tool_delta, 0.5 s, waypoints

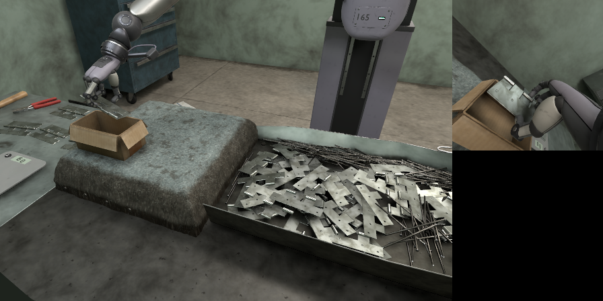R -294 306 664, -8 99 -14, -50 -17 -85, 27, tips 14 12 92, 14 66 92, 5 38 53, -8 36 47. Camera 518, 0 55 84, 100 0 0

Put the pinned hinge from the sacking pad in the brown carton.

R498503500499500498485t502517494i502482494m500500500r500500500
